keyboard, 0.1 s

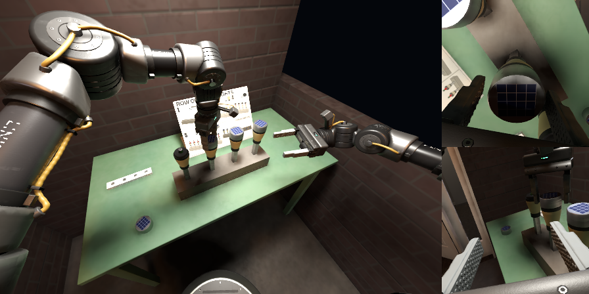R 202 369 379, -99 9 -12, -12 -3 99, 80. L -42 413 446, 0 100 0, -36 0 -93, 70. Base. Camera 660, 0 71 70, 100 0 0

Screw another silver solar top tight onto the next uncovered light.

L> q11
